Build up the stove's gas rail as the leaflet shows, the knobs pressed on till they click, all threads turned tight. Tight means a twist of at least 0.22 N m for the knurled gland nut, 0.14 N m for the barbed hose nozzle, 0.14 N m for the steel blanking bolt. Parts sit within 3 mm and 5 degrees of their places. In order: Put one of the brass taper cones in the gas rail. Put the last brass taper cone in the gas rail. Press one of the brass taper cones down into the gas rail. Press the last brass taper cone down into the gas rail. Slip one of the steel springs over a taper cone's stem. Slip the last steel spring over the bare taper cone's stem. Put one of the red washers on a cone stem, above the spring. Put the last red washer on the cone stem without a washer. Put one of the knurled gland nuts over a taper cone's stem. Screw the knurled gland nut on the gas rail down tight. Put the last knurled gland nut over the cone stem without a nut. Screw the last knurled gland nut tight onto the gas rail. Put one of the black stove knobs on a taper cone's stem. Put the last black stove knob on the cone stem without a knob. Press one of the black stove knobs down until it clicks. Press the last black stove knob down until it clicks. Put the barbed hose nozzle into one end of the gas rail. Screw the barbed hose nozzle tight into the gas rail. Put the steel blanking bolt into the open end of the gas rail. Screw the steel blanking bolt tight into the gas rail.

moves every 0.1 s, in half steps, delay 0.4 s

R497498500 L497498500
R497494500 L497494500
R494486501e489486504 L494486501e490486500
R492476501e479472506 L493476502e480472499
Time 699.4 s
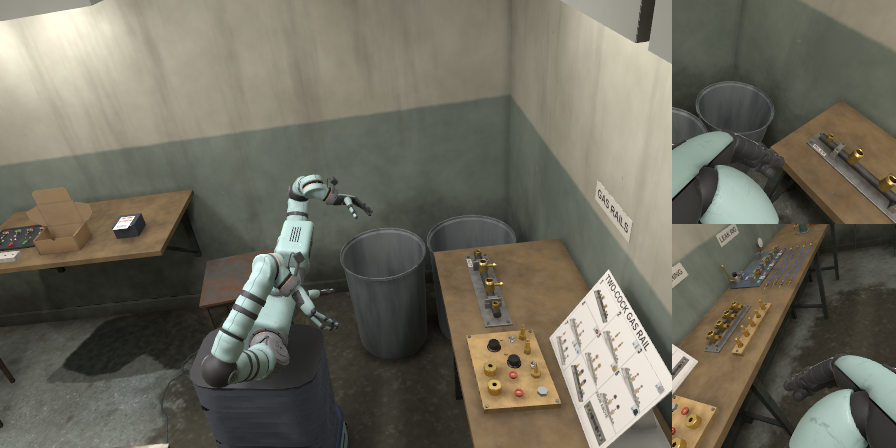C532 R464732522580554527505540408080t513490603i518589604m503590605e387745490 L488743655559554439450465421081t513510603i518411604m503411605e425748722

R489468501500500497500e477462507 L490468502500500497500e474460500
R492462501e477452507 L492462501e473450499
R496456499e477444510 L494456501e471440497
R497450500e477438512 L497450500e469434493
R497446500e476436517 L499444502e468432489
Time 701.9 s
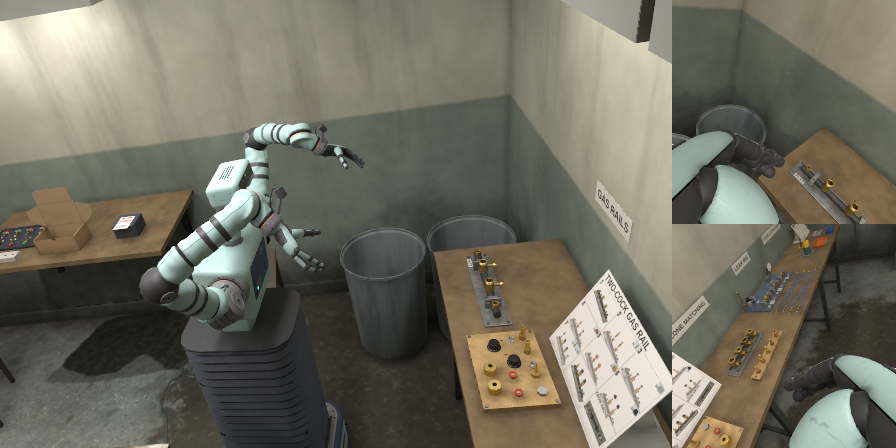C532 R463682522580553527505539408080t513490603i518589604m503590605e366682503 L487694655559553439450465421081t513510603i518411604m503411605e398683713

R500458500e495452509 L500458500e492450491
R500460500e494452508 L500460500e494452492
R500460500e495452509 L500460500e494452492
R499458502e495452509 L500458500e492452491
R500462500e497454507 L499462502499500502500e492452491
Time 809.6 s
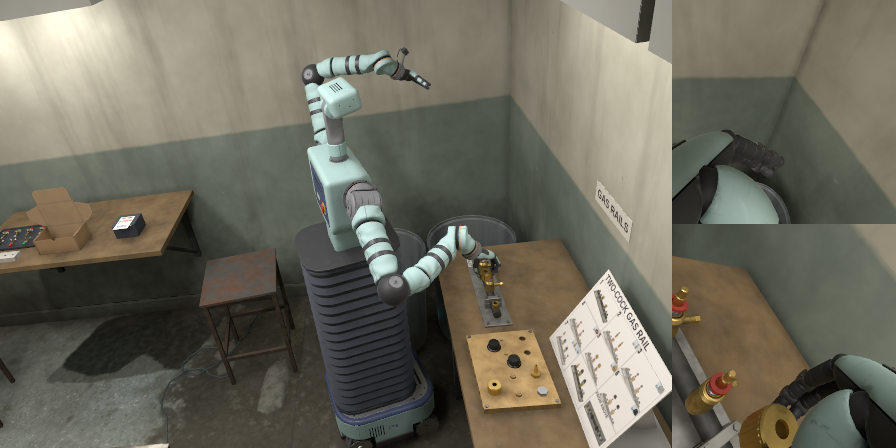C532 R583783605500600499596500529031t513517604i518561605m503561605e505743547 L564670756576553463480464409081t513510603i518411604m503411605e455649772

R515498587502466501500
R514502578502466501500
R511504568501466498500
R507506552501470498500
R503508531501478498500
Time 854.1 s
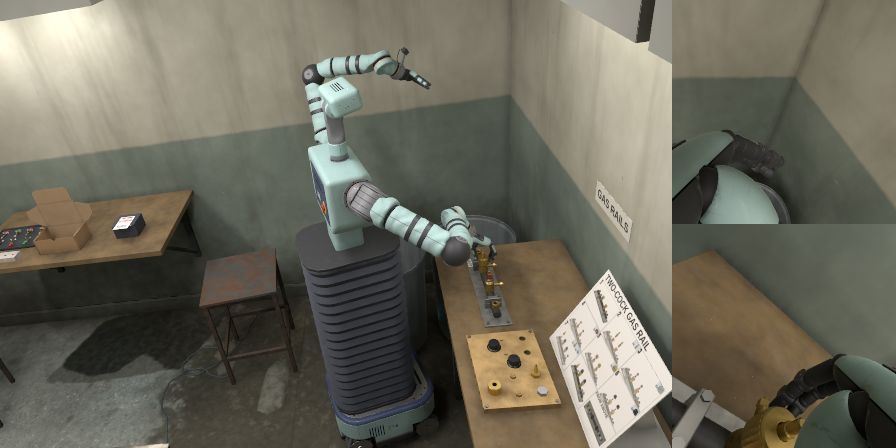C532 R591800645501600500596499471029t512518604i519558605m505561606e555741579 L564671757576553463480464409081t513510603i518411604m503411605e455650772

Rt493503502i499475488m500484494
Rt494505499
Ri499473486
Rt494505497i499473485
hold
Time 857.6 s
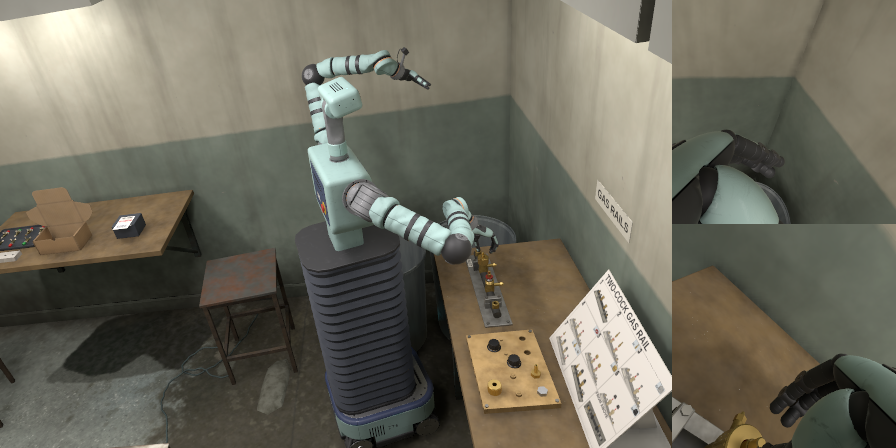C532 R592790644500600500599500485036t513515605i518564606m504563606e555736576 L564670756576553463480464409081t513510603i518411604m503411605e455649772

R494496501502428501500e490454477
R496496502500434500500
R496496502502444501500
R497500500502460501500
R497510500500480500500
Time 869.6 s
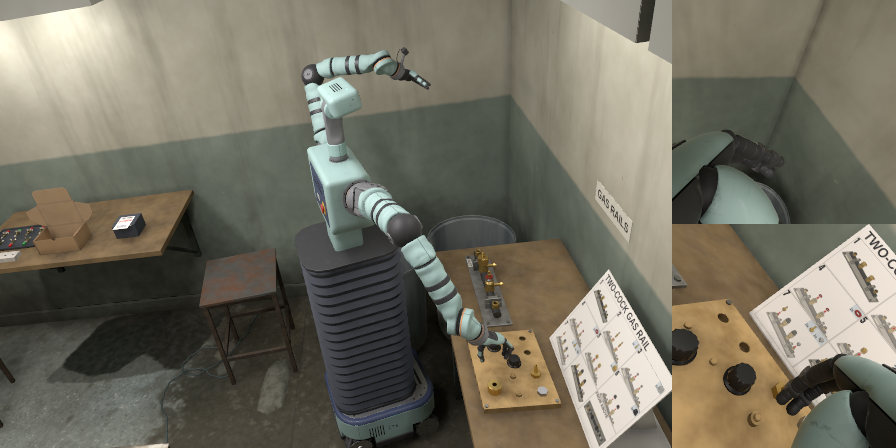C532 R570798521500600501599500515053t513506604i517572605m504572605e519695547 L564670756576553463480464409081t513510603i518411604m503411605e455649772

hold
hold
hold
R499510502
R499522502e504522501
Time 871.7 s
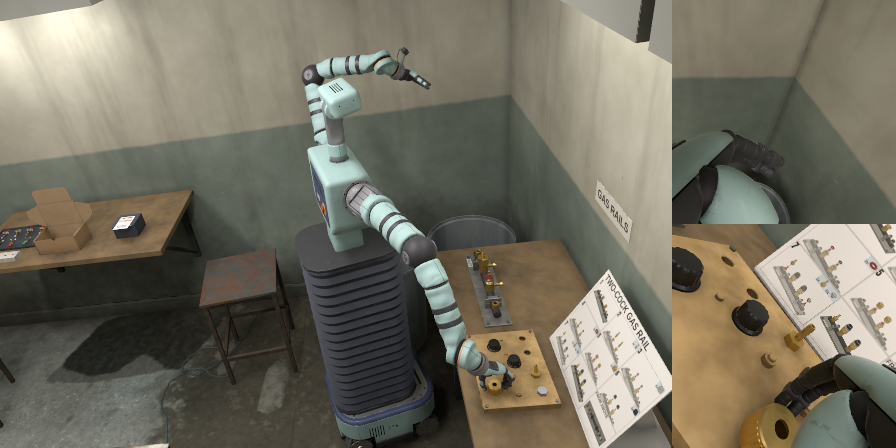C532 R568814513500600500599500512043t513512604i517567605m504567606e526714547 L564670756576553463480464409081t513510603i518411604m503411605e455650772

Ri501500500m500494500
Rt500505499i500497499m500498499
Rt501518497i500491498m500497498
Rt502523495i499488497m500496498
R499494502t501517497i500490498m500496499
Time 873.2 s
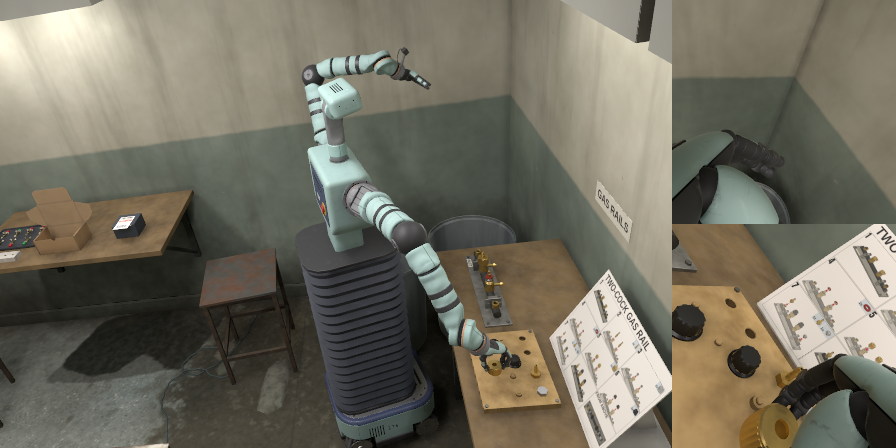C532 R570800521500600499597500525031t513516604i518561605m503560605e520700546 L564670756576553463480464409081t513510603i518411604m503411605e455650772

R520468602503464500500
R521472604502464501500
R521474604502464501500
R519478603500464500500
R519482603500464500500
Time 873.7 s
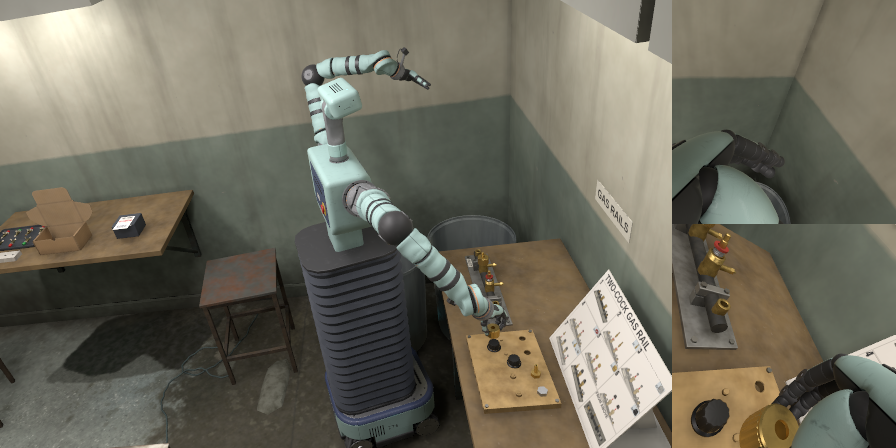C532 R575789547500600499583500556031t513516604i518560605m503560605e512691546 L564670756576553463480464409081t513510603i518411604m503411605e456650772

R520484602503464500500
R520486602503464500500
R519488600500464500500
R518492595500466500500e554514516
R518494592500466500500
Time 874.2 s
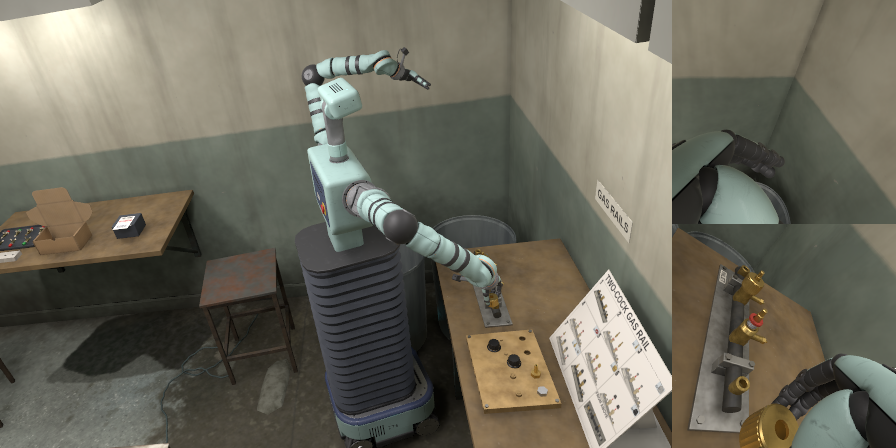C532 R581784575500600499560501580031t513516604i518560605m503560605e515691547 L564670756576553463480464409081t513510603i518411604m503411605e456650772

R516496588500464500500
R513500583501466498500
R512502571501466498500
R510504560500468500500
R506508541502476501500
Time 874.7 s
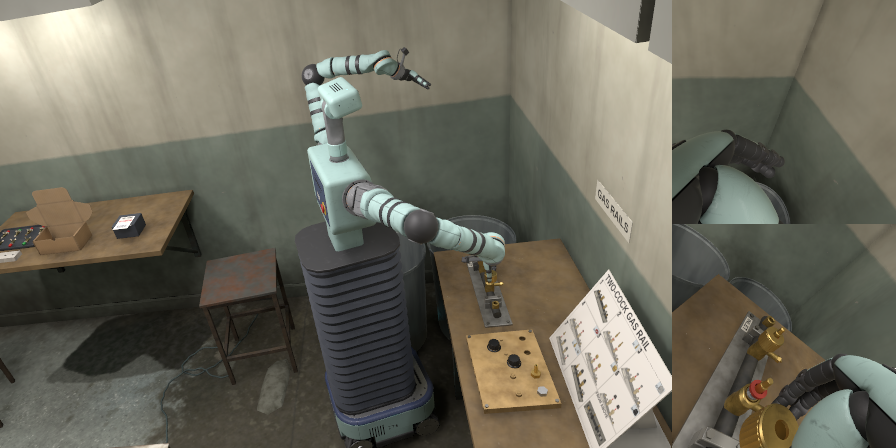C532 R586783601500600499529501596031t513516604i518560605m503560605e528695550 L564670756576553463480464409081t513510603i518411604m503411605e455649772

R502508523501478498500
R498504509501460498500
R497498500500438500500
R497496500500416500500
R499496502500400500500
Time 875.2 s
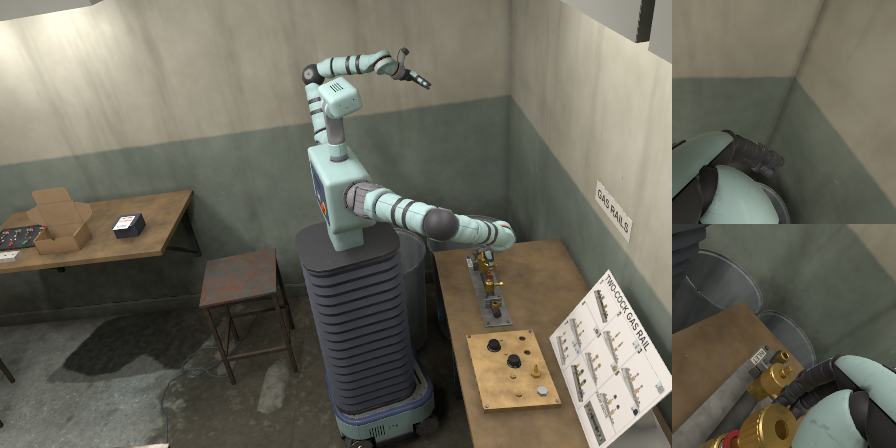C532 R589785617500600500501500600031t513516604i518560605m503560605e542701558 L564671756576553463480464409081t513510603i518411604m503411605e455649772

R500496500498392499500e561508565
R497496500498392499500
R497496500498392499500
R497496500497390500500
R496494499497392500500e537476569
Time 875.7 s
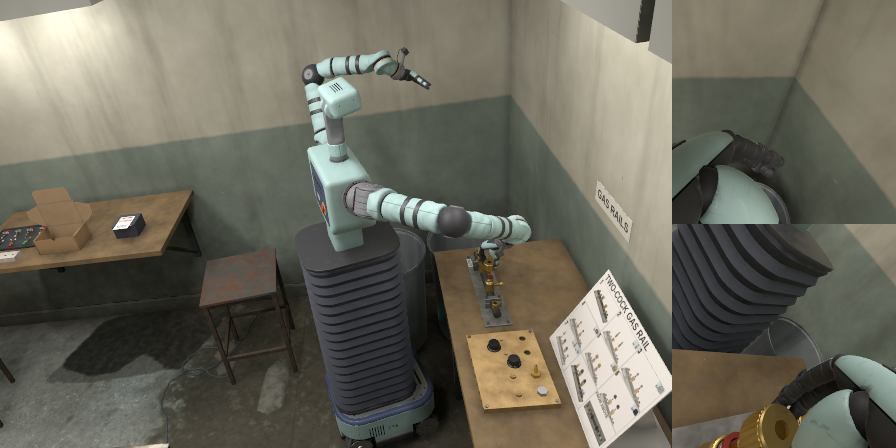C532 R589786617500600501434500575031t513516604i518560605m503560605e553705567 L564670756576553463480464409081t513510603i518411604m503411605e455649772

R497494497498392499500
R498496499498390499500
R498498499498394499500
R498496499498406499500
R498496499498426499500
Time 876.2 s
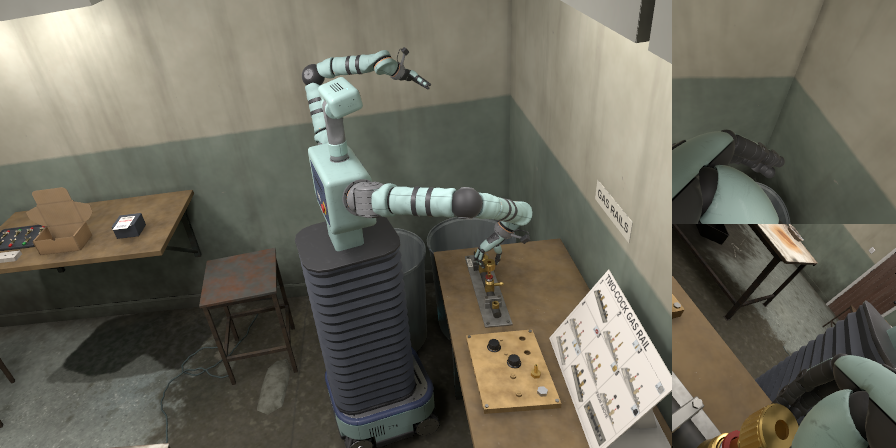C532 R589786617500600501402500482031t513516604i518560605m503560605e565703584 L564670756576553463480464409081t513510603i518411604m503411605e455649772

R498496499500458500500
R498496499500486500500
hold
hold
hold
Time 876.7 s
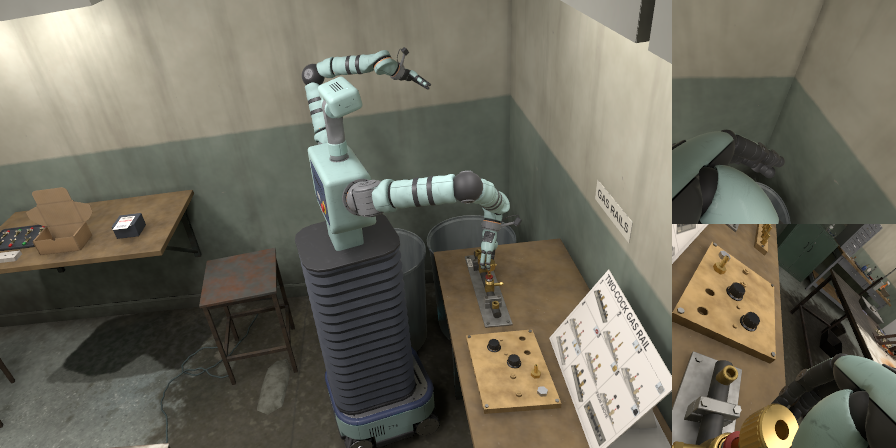C532 R589786617500600501448501414031t513516604i518560605m503560605e567695594 L564671756576553463480464409081t513510603i518411604m503411605e455649772

hold
R498506499
R497514497
R496516499
R497516500
R498516499
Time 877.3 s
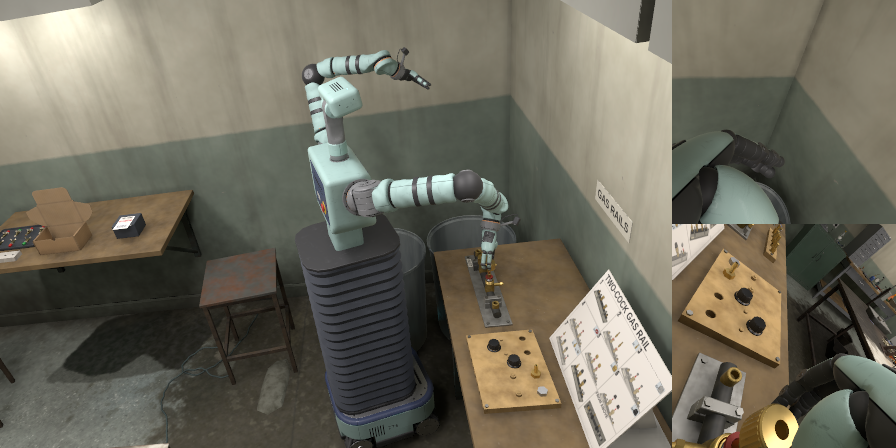C532 R589786617500600501451500413031t513516604i518560605m503560605e568695594 L564670756576553463480464409081t513510603i518411604m503411605e455649772

R498514499
R497516500
R497518500
R498518499
R498518499
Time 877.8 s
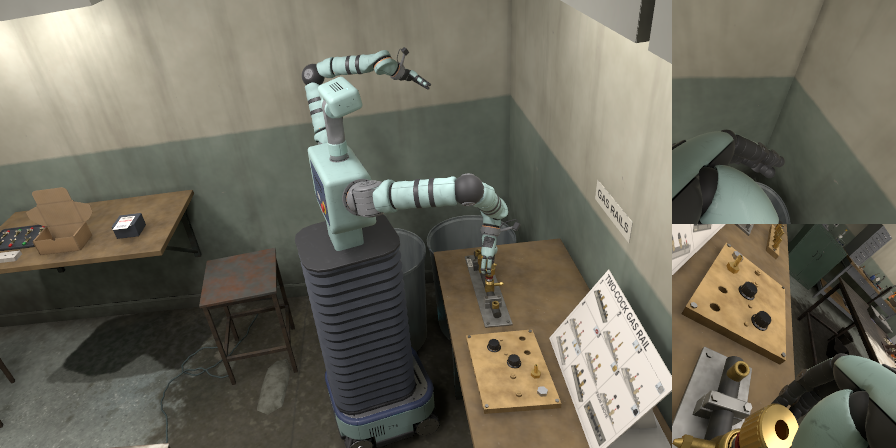C532 R589792617500600501450500413031t513516604i518560605m503560605e568698595 L564670756576553463480464409081t513510603i518411604m503411605e455649772

R497518500
R497516500
hold
R497500500
hold
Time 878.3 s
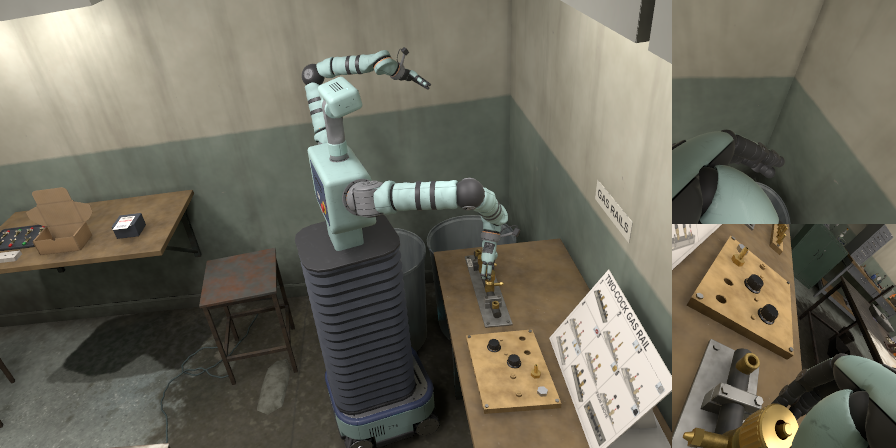C532 R589798617500600501450500413031t513516604i518560605m503560605e569702596 L564670756576553463480464409081t513510603i518411604m503411605e455649772

hold
R497500500498528499500
R497500500497560500500
R497500500499584502500
R497500500500600500500
R496500499501608498500
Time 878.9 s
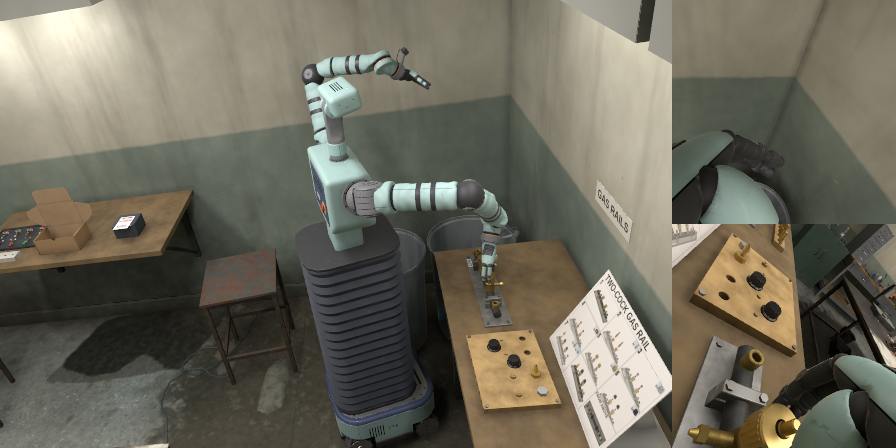C532 R589799617500600501450501413031t513516604i518560605m503560605e570704596 L564670756576553463480464409081t513510603i518411604m503411605e455649772

R497500500501608498500
R497500500502610501500
R497500500502610501500
R497500500500610500500e461508434
R497500500500610500500
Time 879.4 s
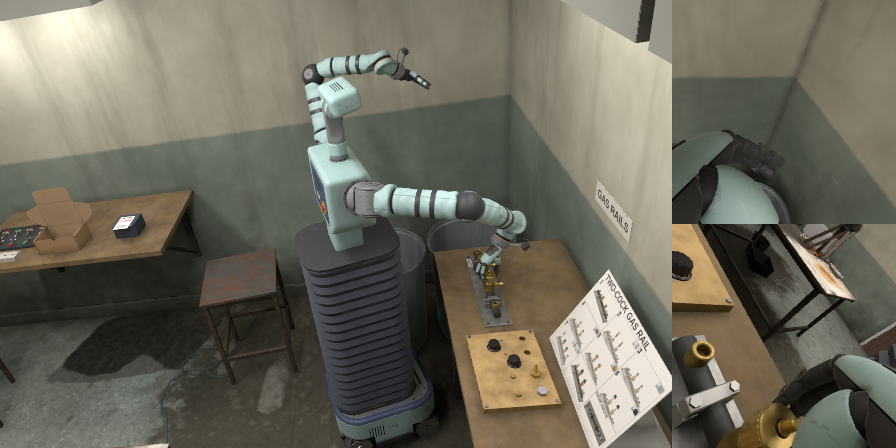C532 R589799617500600499403500475031t512516604i519560605m503560605e567711590 L564670756576553463480464409081t513510603i518411604m503411605e455649772

R497500500503610500500
R497500500503610500500
R497500500500610500500
R499500502500608500500
R500498500503594500500t504526492
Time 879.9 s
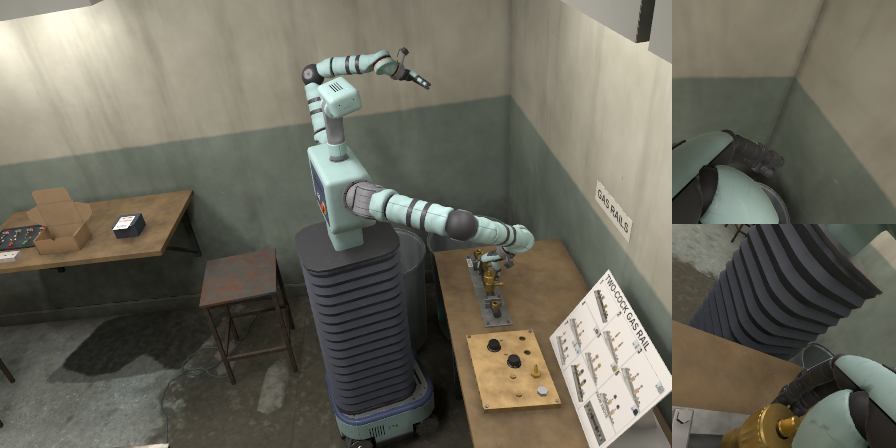C532 R589799617500600499428501570031t512516604i519560605m503560605e557714572 L564670756576553463480464409081t513510603i518411604m503411605e455649772

R498500499503578500500
R499502502500570500500
R496500505501558498500
R496498505503546500500e558420568
R499498502502542501500
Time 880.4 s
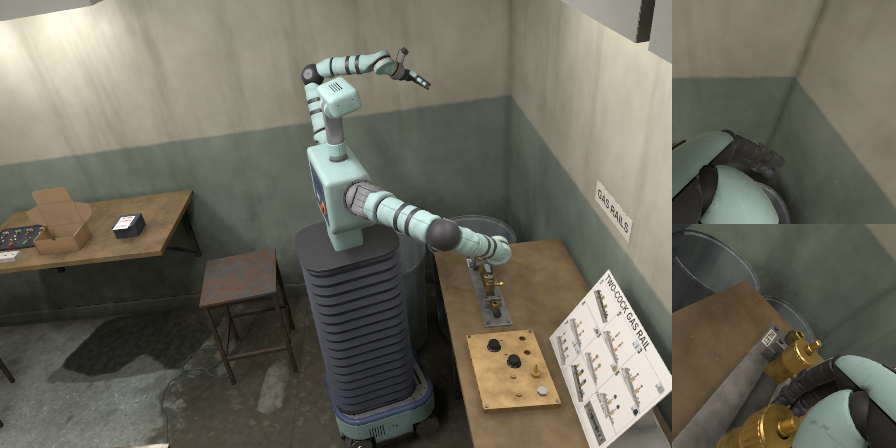C532 R589799617500600500518500598031t512517604i519560605m503560605e544710558 L563670756576553463480464409081t513510603i518411604m503411605e455649772

R501496498498542499500e530466542
R498496499498542499500e512490517
R499498502500554500500e511500514
R500498500500580500500e509514508
R501498498500602500500e507534498
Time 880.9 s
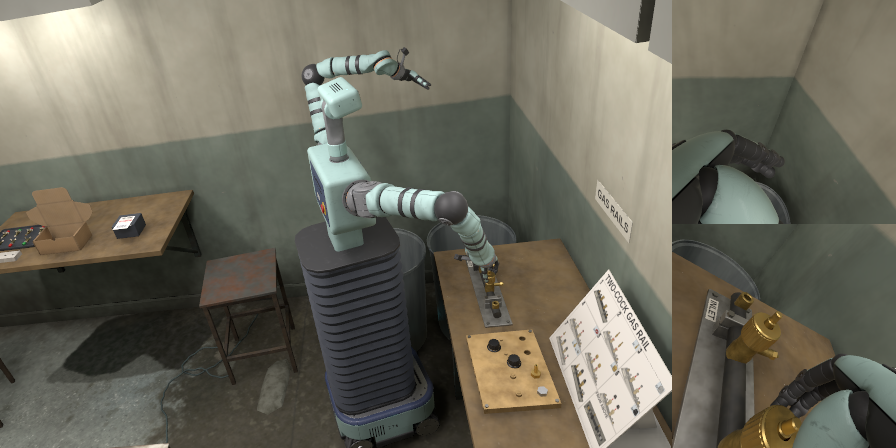C532 R589799617500600501565499576031t511516604i518560605m503560605e553693569 L564670755576553463480464409081t513510603i518411604m503411605e455649772

R498498499499608502500t505527492i498485496m501493498e508554496
R498498499499608502500e513566500
R498498499500608500500e520564516
R497498500498592499500
R497498500498558499500
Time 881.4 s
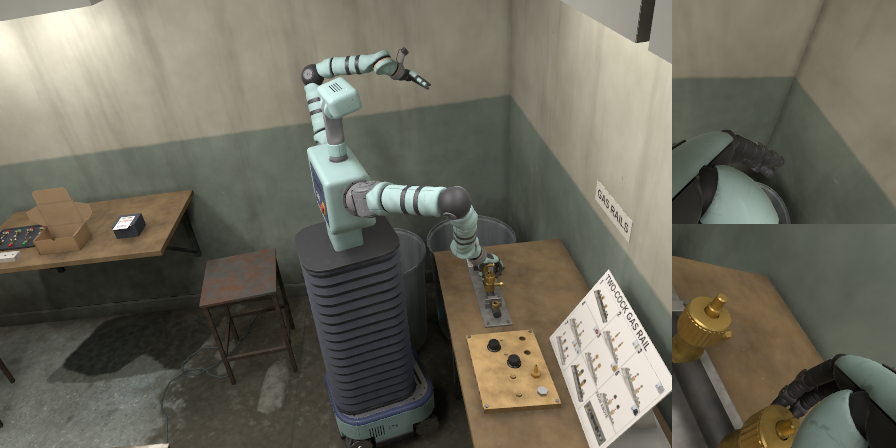C532 R590799617501600501598499521031t512516604i518560605m503560605e555695572 L563670756576553463480464409081t513510603i518411604m503411605e455649772

R497498500500534500500
R497498503501526498500e502526501
R498500506501522498500e480572474
R497500503500522500500e456620456
R498498496500516500500t503524493i499481495m501489497e457598465
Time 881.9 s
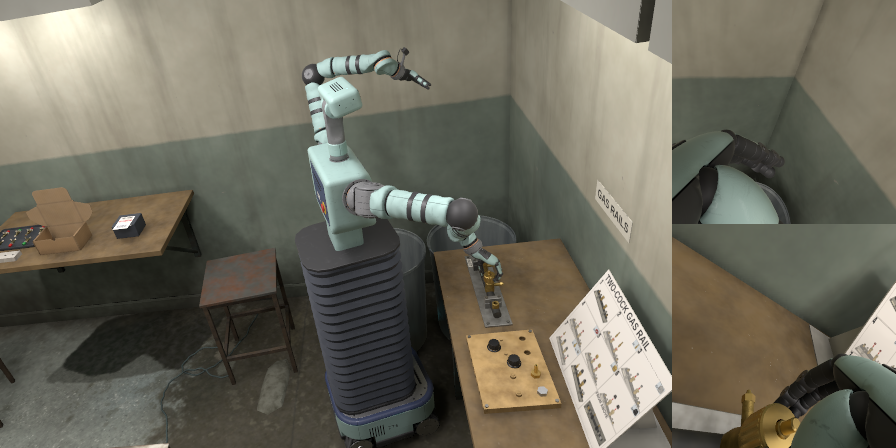C532 R590799617500600500580500440031t514516604i517561605m504560605e560707576 L564671756576553463480464409081t513510603i518411604m503411605e455649772

R498498496501508498500
hold
Rt501525492i500482495m501492497
Rt500522494i500485496m501493498
Rt500509498i500494499m500497499
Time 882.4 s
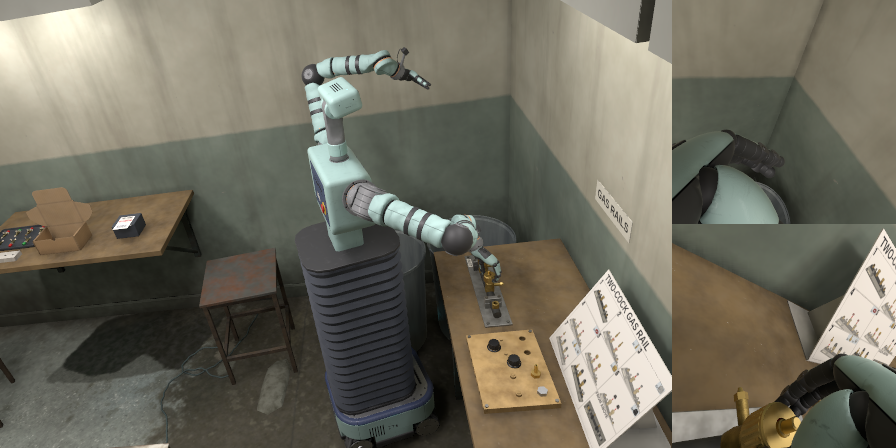C532 R589799617500600500566500425031t514517604i517562605m504561606e554725570 L564670756576553463480464409081t513510603i518411604m503411605e455649772

R498498499500498500500t500499500i499500500m499500500
R500498500500496500500t500499500i499501500m500501500
R500496500500492500500t500499500i499502500m500502500
R498496499500472500500t500499500i500502500m501503500
R498498499500446500500t500496500i500505500m500505500
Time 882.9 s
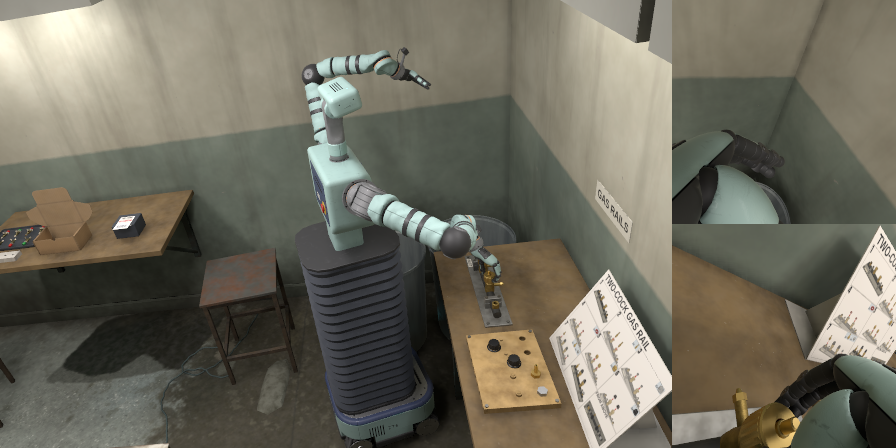C532 R589799617500600500565500424032t514517604i517561605m504561605e553726570 L564670756576553463480464409081t513510603i518411604m503411605e455649772

R497498500500420500500t499494500i501505500m500506500
R497498500501400498500t498495500
R497496500501392498500t498498500i501501500m500502500
R497496500500390500500t499501500i501500500
R496496502502390501500e475448480
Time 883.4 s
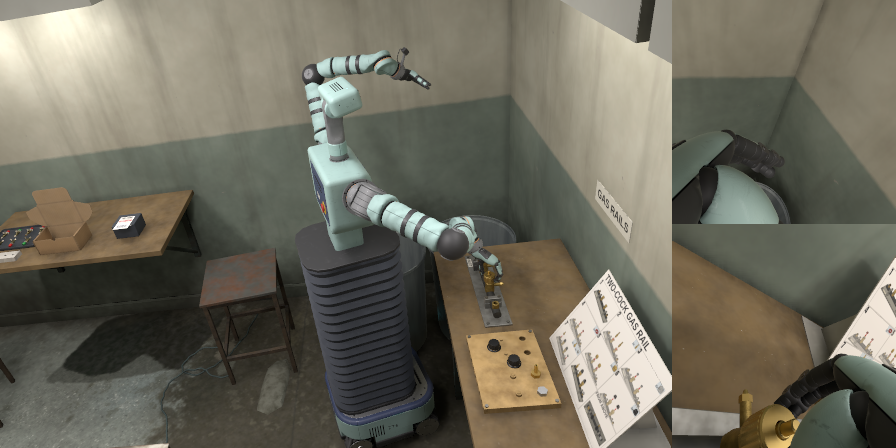C532 R590799617500600500580500441039t515513604i516565605m504564606e550725566 L564671756576553463480464409081t513510603i518411604m503411605e455649772

R496496502502392501500
R499496502503410500500
R499494502503436500500
R497496503503450500500
R499496504503454500500
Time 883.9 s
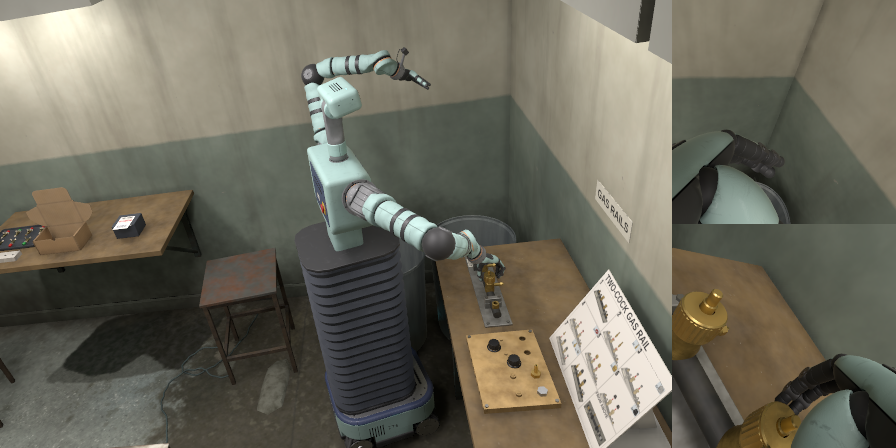C532 R589800617499600499594501535046t513510604i518568605m504568606e540713555 L564670756576553463480464409081t513510603i518411604m503411605e455649772

R504494498500450497500e575424589
R504492495497440497500e554456573
R496496499499430502500e536490547
R491498498499420502500e531508538
R493498497499406502500e528520533
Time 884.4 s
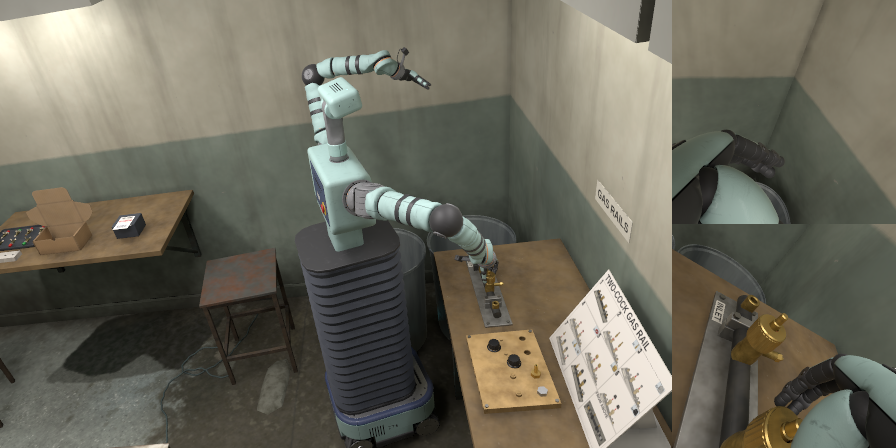C532 R589800618499600502555499584045t513510604i518568605m504568606e549698564 L564670756576553463480464409081t513510603i518411604m503411605e455649772

R494500498499396502500e527536530
R497500497497392500500e525546526
R498498499498392499500e524548527 Le500500500
R497498500500392500500e525546536
R499498502500392500500
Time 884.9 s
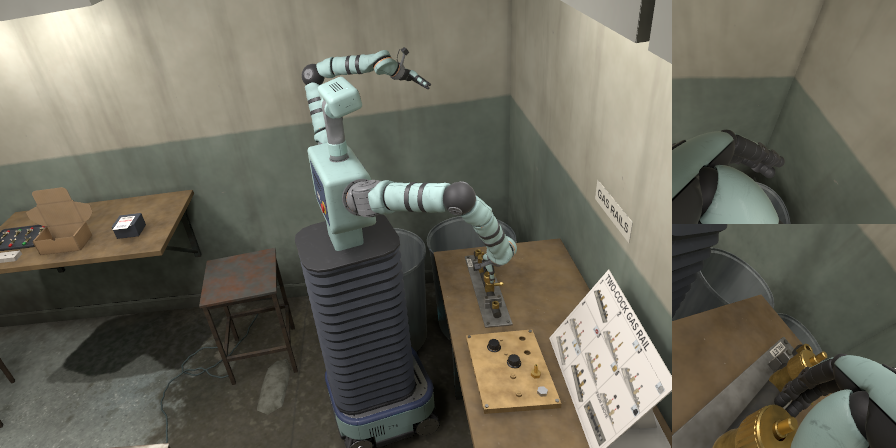C532 R589799617500600501486499599045t513510604i518568605m504568606e559694578 L564670756576553463480464409081t513510603i518411604m503411605e455649772

R499498502500392500500e528512561
R496496502500390500500e525504559
R496496502500390500500
R497498503500392500500e511492540
R497498503500392500500
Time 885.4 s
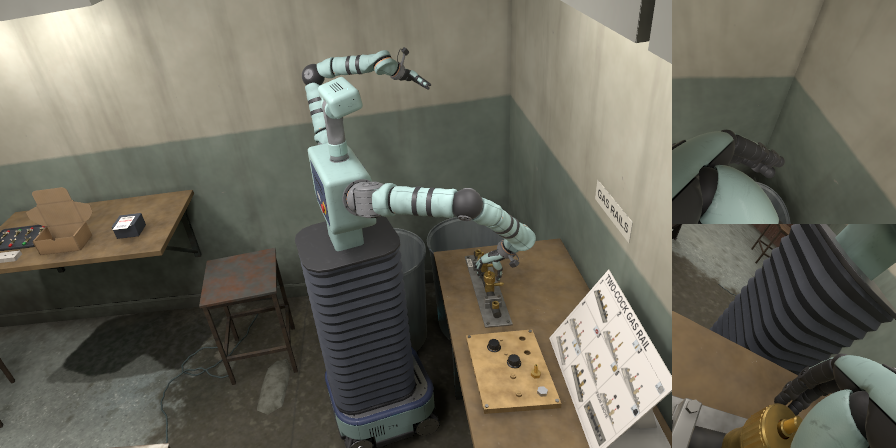C532 R589799616500600500408500540045t513510604i518568605m504568606e566705587 L564670756576553463480464409081t513510603i518411604m503411605e455649772

R497498500500390500500e505484525
R497498500500390500500
R499498502500396500500e501480506
R497498503500414500500
R497498500500438500500e498494493
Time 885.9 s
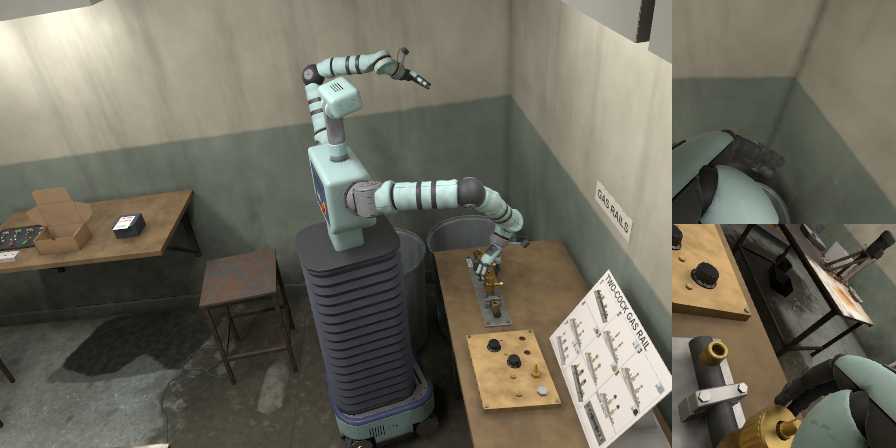C532 R590799616500600500419500442045t513510604i518568605m504568606e570703600 L564670756576553463480464409081t513510603i518411604m503411605e455649772

R498498499500468500500
hold
hold
hold
Rt500505500i500496500m500495500
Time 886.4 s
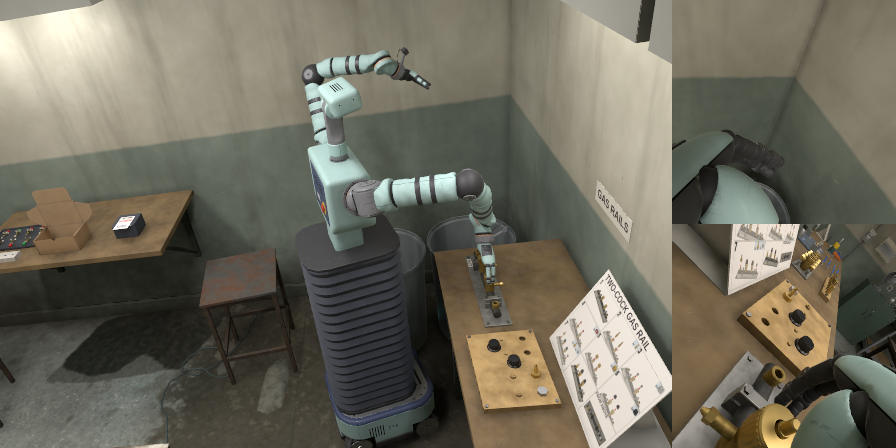C532 R589799617500600499492499400045t513510604i518568605m504568606e570698601 L564670756576553463480464409081t513510603i518411604m503411605e455649772

R497496500i500495500
Ri500495500m500494500
Rt499504500i500495500m500494500
Rt499499500i500495500m500494500
Ri500497500m500497500
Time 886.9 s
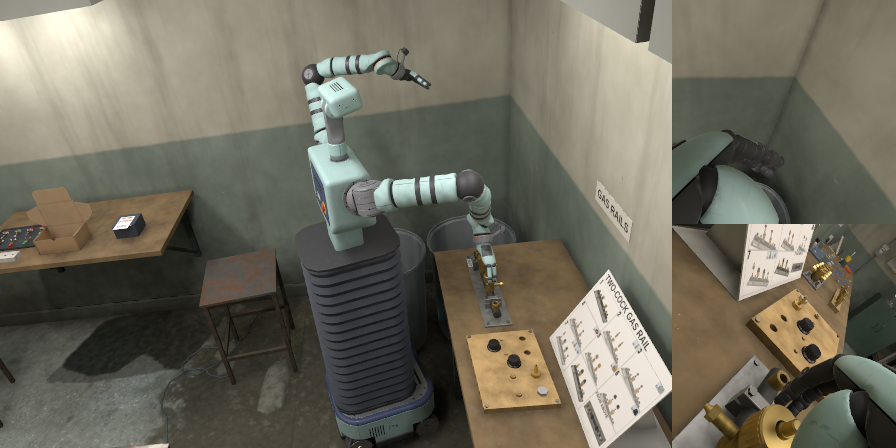C532 R590799617500600499496499400044t513511605i518567605m504568606e570698601 L564671756576553463480464409081t513510603i518411604m503411605e455649772

Rt500509499i500495499m500497499
Rt502520496i500489498m500495498
Rt503529491i499484495m500492496
Rt502527492i499484495m500491497
R498498499500512500500t502528491i499482494m500489496
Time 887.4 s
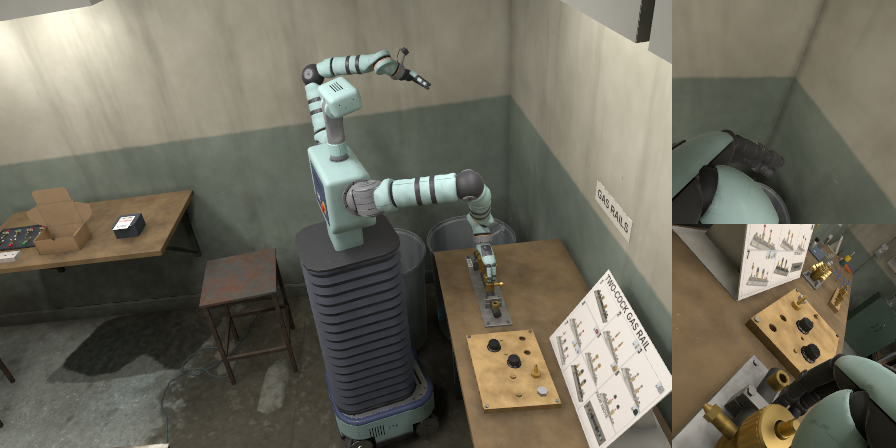C532 R590799616500600499496499400035t513513605i518561606m504561606e570698601 L564670756576553463480464409081t513510603i518411604m503411605e455649772

R497498497500542500500t502527492
R497498497501570498500m501489497
R497498497501592498500i499482495
R496498499500604500500
R496498499500608500500
